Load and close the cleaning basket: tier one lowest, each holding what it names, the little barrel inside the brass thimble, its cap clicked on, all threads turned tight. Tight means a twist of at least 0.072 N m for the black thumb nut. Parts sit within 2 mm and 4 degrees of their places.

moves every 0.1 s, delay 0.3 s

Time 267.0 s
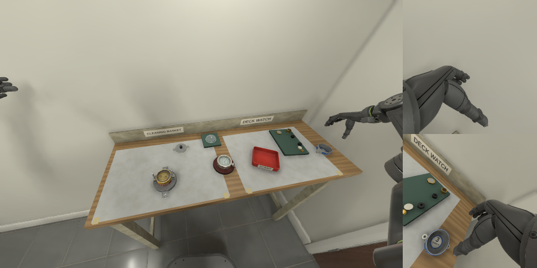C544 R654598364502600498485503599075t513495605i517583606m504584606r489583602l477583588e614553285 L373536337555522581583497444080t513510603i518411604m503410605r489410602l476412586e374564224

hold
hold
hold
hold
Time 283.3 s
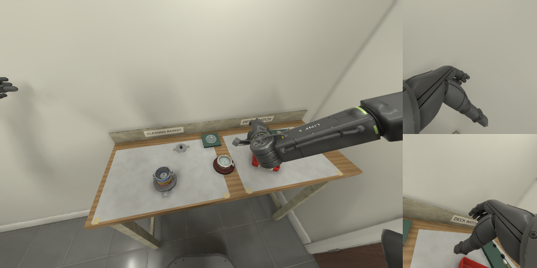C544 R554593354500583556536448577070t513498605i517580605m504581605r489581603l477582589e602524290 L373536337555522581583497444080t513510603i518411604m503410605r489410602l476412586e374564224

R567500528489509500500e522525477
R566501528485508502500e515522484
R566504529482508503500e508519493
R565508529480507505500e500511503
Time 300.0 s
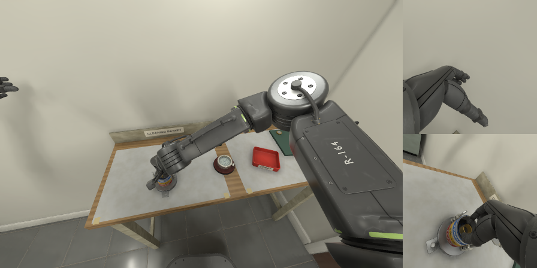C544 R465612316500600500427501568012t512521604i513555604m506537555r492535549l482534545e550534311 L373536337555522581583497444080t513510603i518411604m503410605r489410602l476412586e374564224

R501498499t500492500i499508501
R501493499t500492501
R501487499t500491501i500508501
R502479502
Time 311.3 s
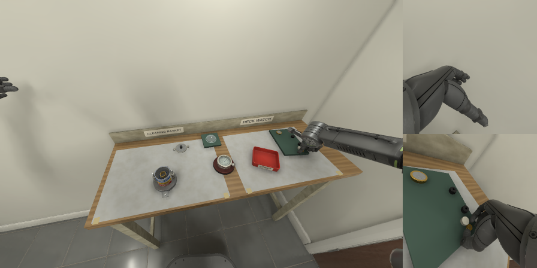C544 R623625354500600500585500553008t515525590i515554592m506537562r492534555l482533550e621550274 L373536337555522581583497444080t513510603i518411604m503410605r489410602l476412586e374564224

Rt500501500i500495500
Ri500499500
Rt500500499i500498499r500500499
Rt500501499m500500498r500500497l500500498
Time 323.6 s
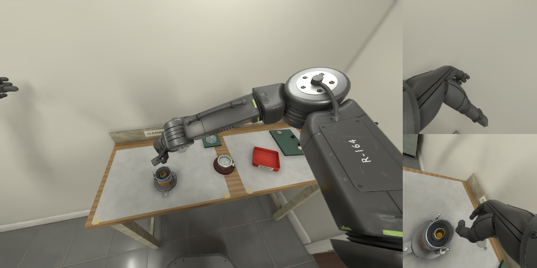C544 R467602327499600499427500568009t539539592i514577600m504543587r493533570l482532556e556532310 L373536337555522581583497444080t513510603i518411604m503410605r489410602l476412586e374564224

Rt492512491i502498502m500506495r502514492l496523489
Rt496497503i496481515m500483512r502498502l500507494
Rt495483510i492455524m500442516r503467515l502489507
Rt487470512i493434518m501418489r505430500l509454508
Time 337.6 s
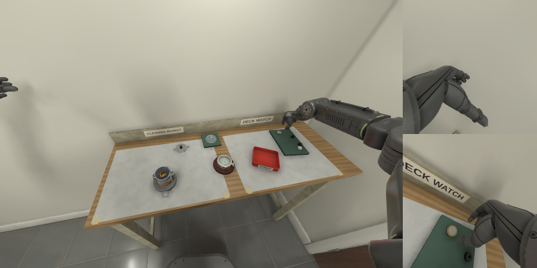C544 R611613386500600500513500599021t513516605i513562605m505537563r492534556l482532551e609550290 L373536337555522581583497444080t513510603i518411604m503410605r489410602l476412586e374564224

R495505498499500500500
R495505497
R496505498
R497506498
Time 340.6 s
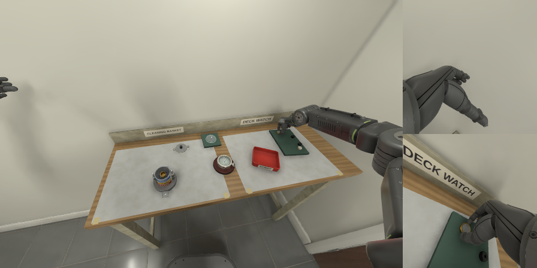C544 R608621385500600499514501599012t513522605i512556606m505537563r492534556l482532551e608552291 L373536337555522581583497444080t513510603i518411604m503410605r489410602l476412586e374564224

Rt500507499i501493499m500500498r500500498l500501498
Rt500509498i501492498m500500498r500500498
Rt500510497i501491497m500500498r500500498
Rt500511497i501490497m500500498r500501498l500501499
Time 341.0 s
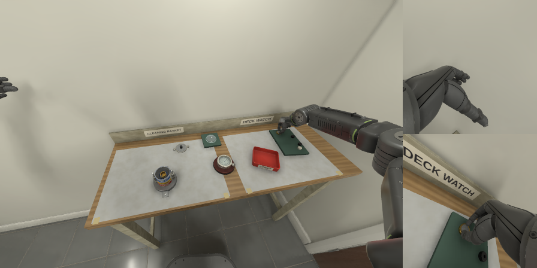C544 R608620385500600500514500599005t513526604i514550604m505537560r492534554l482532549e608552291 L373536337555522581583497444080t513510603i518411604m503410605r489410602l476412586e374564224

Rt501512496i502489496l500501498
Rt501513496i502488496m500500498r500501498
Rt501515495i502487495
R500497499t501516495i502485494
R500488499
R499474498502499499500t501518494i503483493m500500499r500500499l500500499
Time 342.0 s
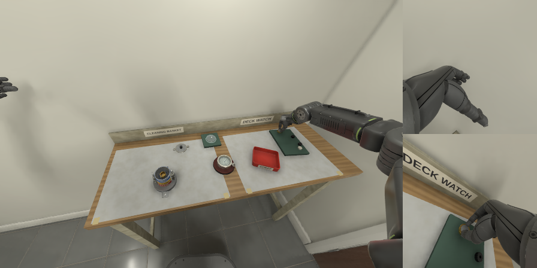C544 R608616385501600500514500599004t513527604i513550605m506537556r492535549l482534545e609551290 L373536337555522581583497444080t513510603i518411604m503410605r489410602l476412586e374564223

R450463474520490494500e521492469
R443475472521489495500e516501476
R439485471521488495500e513507480
R436492470521488496500e509512487
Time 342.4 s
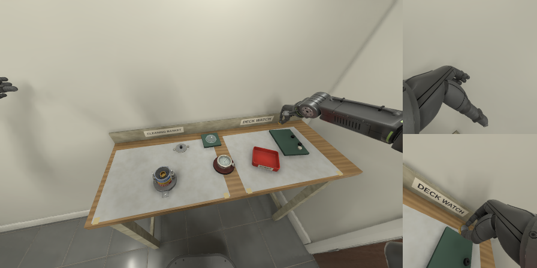C544 R599598381506598518505482598004t513527604i513550605m506538554r492536548l481534544e616544281 L373536337555522581583497444080t513510603i518411604m503410605r489410602l476412586e374564224

R434497469520487497500e504515495
R433499468518486499500e502514499
R434500468514486500500e496512507
R434501469510485501500e495509511
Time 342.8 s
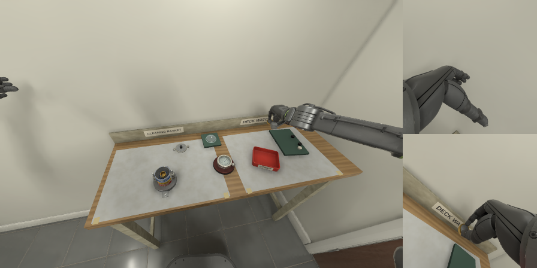C544 R579592372509591541491459591004t513527604i514550605m506538553r492536548l481534544e621545274 L373536337555522581583497444080t513510603i518411604m503410605r489410602l476412586e374564224

R434501470505485501500e489505518
R435501471501485501500e486501522
R435501471499485501500e483500525
R436500471498485501500e480499527
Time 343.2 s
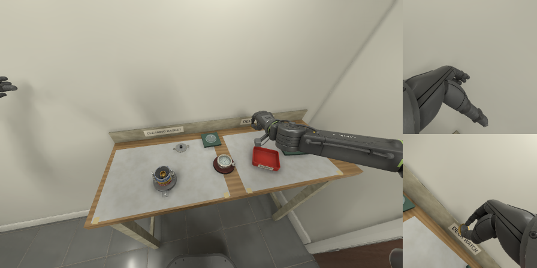C544 R557592363502583556477446581004t513527604i514550605m506538553r492536548l481534544e621549275 L373535337555522581583497444080t513510603i518411604m503410605r489410602l476412586e374564224

R435500471497485501500e476498530
R435499471495485501500e472493532
R435499472491485500500
R435499473486485498500
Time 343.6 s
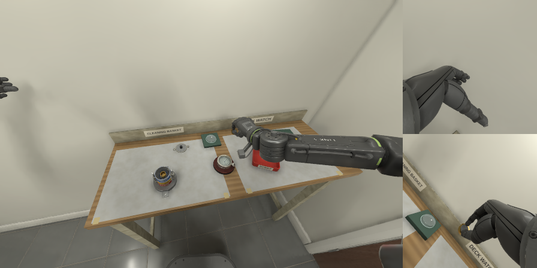C544 R534592353491583555464446576004t513527604i514550605m506538553r492536548l481534544e616549282 L373536337555522581583497445080t513510603i518411604m503410605r489410602l476412586e374564224

R435500473482486496500
R436501473481487494500e448472534
R436503473480487492500
R436506474481488491500
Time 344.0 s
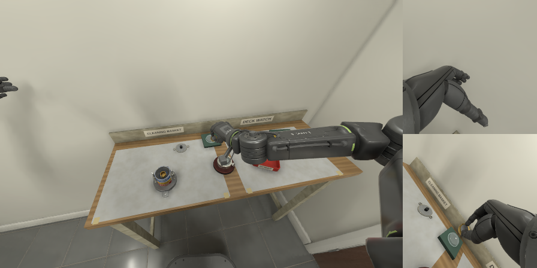C544 R512592344484589544451454574004t513527604i514550605m506538553r492536548l481534544e605546294 L373536337555522581583497445080t513510603i518411604m503410605r489410602l476412586e374564224

R436510474481489490500
R437513474483490490500e429485520
R441516475485491490500e430491515
R449517478489492492500e438497510
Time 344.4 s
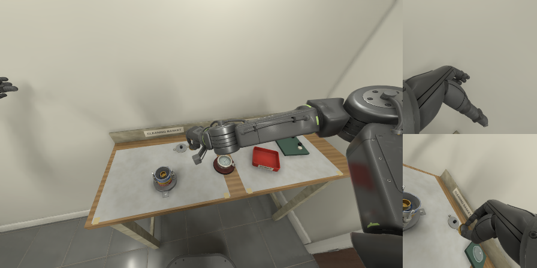C544 R491594335488597520437477574004t513527604i514550605m506538553r492536548l481534544e587538305 L373536337555522581583497445080t513510603i518411604m503410605r489410602l476412586e374564224

R463515483492495494500
R477511489496497497500
R490506494
hold
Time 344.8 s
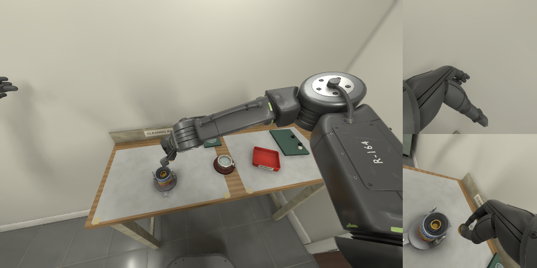C544 R472600326498600503428497569004t513527604i514550605m506538553r492536548l481534544e564534310 L373536337555522581583497445080t513510603i518411604m503410605r489410602l476412586e374564224

hold
hold
hold
hold
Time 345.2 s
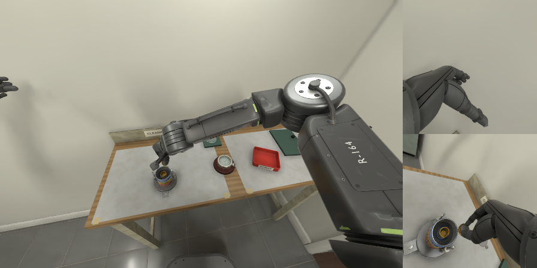C544 R467602324500600501427500568004t513527604i514550605m506538553r492536548l481534544e557535311 L373536337555522581583497444080t513510603i518411604m503410605r489410602l476412586e374564224

hold
R501499499
hold
R500500496
R499502489
R498505482
R497507478499500500500
R497508479
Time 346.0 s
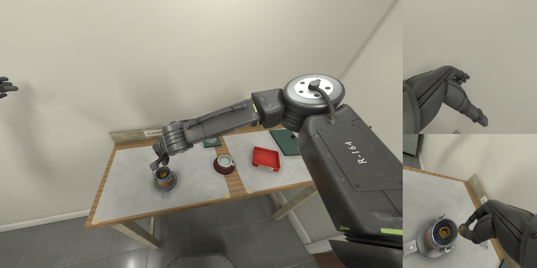C544 R467602324500600501427500568004t513527604i514550605m506538553r492536548l481534544e557535311 L373536337555522581583497444080t513510603i518411604m503410605r489410602l476412586e374564224

R498509484
R499508490
hold
hold
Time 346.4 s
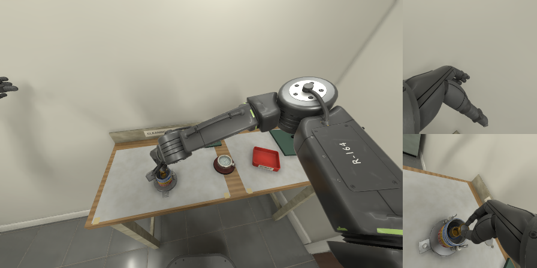C544 R466605318500600500427500568004t513527604i514550605m506538553r492536548l481534544e555536312 L373536337555522581583497444080t513510603i518411604m503410605r489410602l476412586e374564224

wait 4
R502499500
hold
hold
hold
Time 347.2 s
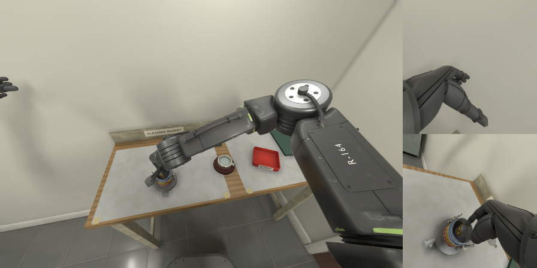C544 R465607316500600500427500568004t513527604i514550605m506538553r492536548l481534544e554538312 L373536337555522581583497444080t513510603i518411604m503410605r489410602l476412586e374564224

hold
R501500499
R501502499
R501504499
R501505499
R501505499
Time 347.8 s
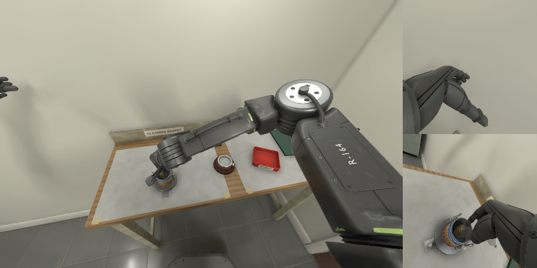C544 R466607316500600500427500568004t513527604i514550605m506538553r492536548l481534544e554538312 L373536337555522581583497444080t513510603i518411604m503410605r489410602l476412586e374564224

R501504499
R501504499
R501504499
R501504499
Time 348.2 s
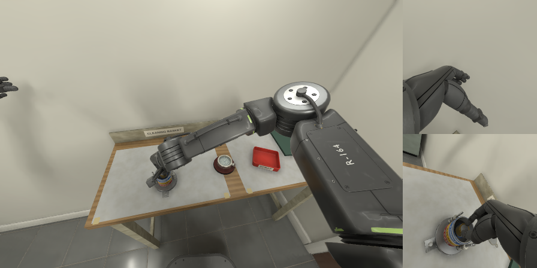C544 R466608316500600500427500568004t513527604i514550605m506538553r492536548l481534544e554539312 L373536337555522581583497444080t513510603i518411604m503410605r489410602l476412586e374564224

R501499499
hold
hold
hold
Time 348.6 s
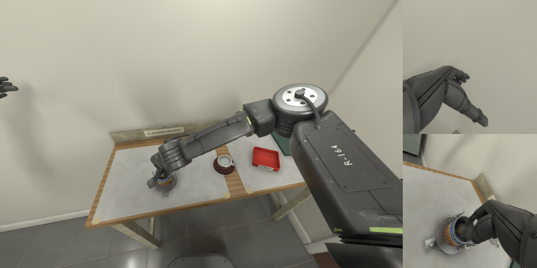C544 R466609316500600500427500568004t513527604i514550605m506538553r492536548l481534544e554540312 L373536337555522581583497444080t513510603i518411604m503410605r489410602l476412586e374564224

hold
hold
hold
hold
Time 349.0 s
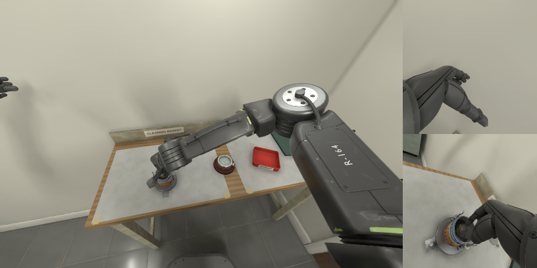C544 R466609316500600500427500568004t513527604i514550605m506538553r492536548l481534544e554540312 L373536337555522581583497444080t513510603i518411604m503410605r489410602l476412586e374564224

R500500500
hold
hold
R500499500
hold
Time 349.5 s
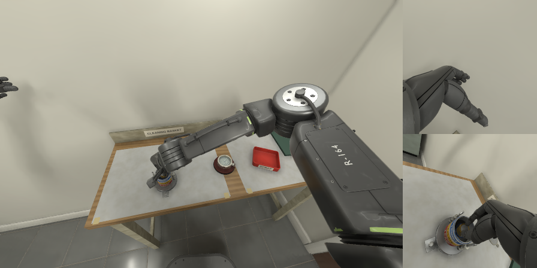C544 R466609316500600500427500568004t513527604i514550605m506538553r492536548l481534544e554540312 L373536337555522581583497444080t513510603i518411604m503410605r489410602l476412586e374564224

hold
hold
hold
R501500499
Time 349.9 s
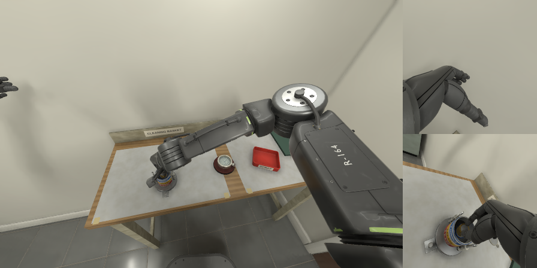C544 R465609317500600500427500568004t513527604i514550605m506538553r492536548l481534544e554540312 L373536337555522581583497444080t513510603i518411604m503410605r489410602l476412586e374564224

R501501499
R501502499
R501503499
R501505499
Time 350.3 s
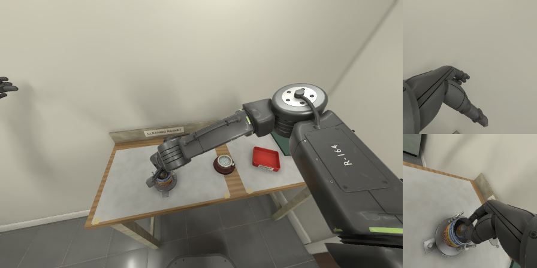C544 R465609317500600500427500568004t513527604i514550605m506538553r492536548l481534544e554540312 L373536337555522581583497444080t513510603i518411604m503410605r489410602l476412586e374564224

R501506499
R501507499
R502508499
R502509499
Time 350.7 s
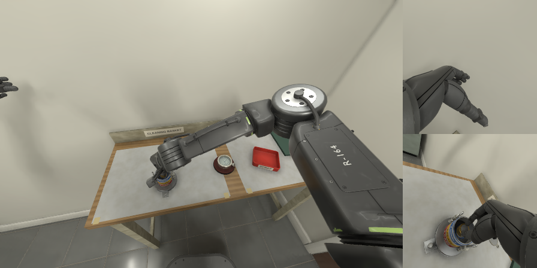C544 R465609317500600500427500568004t513527604i514550605m506538553r492536548l481534544e554540312 L373536337555522581583497444080t513510603i518411604m503410605r489410602l476412586e374564224

R502510499
R502512499
R502512499
R502513499
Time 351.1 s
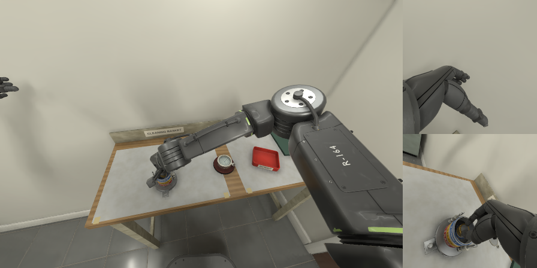C544 R465610317500600500427500568004t513527604i514550605m506538553r492536548l481534544e553541313 L373536337555522581583497444080t513510603i518411604m503410605r489410602l476412586e374564224

R502515499
R502516499
R501500500
hold
hold
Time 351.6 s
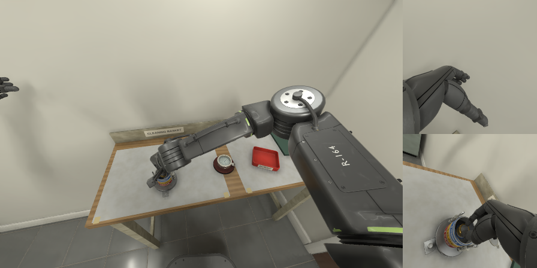C544 R465610318499600501427499568005t512526604i514549605m506538553r492536548l481534544e553541313 L373536338555522581583497444080t513510603i518411604m503410605r489410602l476412586e374564225

hold
hold
hold
hold
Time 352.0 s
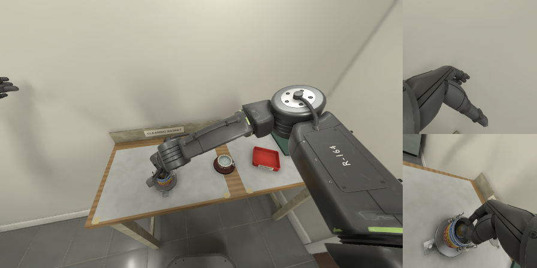C544 R465610317500600500427500568004t513526604i514549605m506538553r492536548l481534544e554541312 L373536337555522581583497444080t513510603i518411604m503410605r489410602l476412586e374564224

R502500498t502520492i502482492
Rt501510497i500493497m500499503r500500501l501500501
Rt500498500i498504500m500500505r500498505l501499503
Rt500493500i496509500m500498507r500498507l501498506
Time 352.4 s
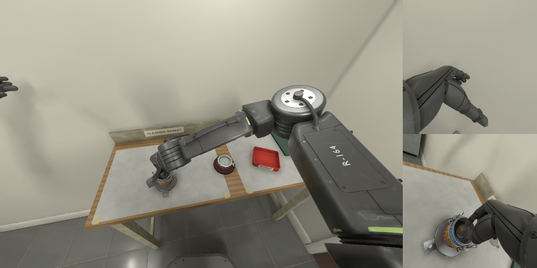C544 R465610317500600500427500568004t513527604i515549605m506538553r492536548l481534544e554541312 L373536337555522581583497444080t513510603i518411604m503410605r489410602l476412586e374564224

R501499499t500492501i498510501m500499506l500499505
R501497499t500491501i498509501m500500504r500500504
R501489499t500496500i499503500m500500502
R502481501t500499500m500501501r500500501
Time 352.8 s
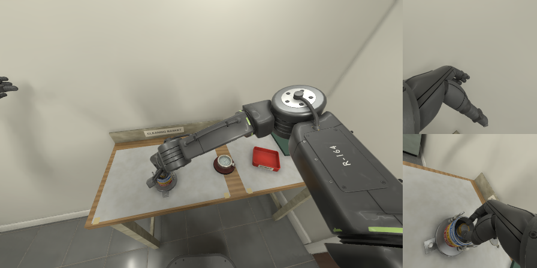C544 R465610317500600500427500568008t513524604i513554605m506536559r492534553l482533548e554541312 L373536337555522581583497444080t513510603i518411604m503410605r489410602l476412586e374564224

R504478512t500501500i500499500
R507481523
R507488528t500501500e508491498
R507494524e506495499
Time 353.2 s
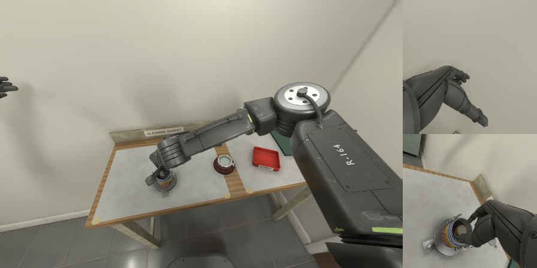C544 R465606317500600500427500568017t512519604i512560605m506536562r492534556l482533550e554539312 L373536337555522581583497444080t513510603i518411604m503410605r489410602l476412586e374564224

R505498515
hold
hold
R501499499
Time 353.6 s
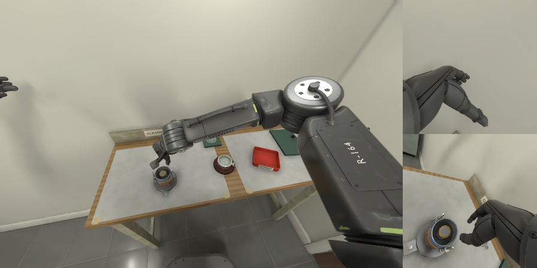C544 R467602325500600500427500568016t513520605i512559605m506537562r492534556l482533550e557536311 L373536337555522581583497444080t513510603i518411604m503410605r489410602l476412586e374564224

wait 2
Rt500499500i500501500
Rt500493501i501509501m499500509
Rt500482501i502519501m498509527
Rt500475499i505525499m498534540
Rt500476498i506521498m498549533
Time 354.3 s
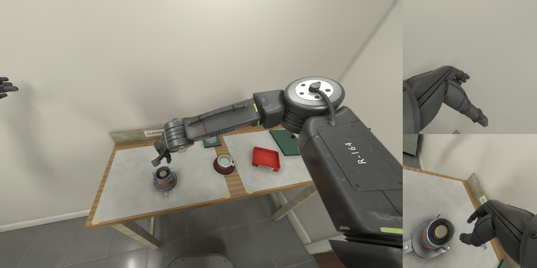C544 R468602327500600500427500568016t513519605i512560606m506537562r492534556l482533550e558536311 L373536337555522581583497444080t513510603i518411604m503410605r489410602l476412586e374564224

Ri506513498m501540517
Rm502523503
Rm502511500
Ri500501500
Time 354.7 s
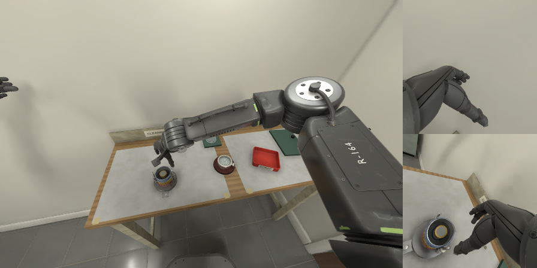C544 R468602327500600500427500568073t512494604i518586605m503573605r492534556l482533550e558536311 L373536337555522581583497444080t513510603i518411604m503410605r489410602l476412586e374564224

hold
Rt500504501i500499500m500500499
R503499505502500501500t500511501i500492501m500493500
R506498512503500503500t500516501i500487501m500488500
R511497524507500506500t500513500i500487500m500488500
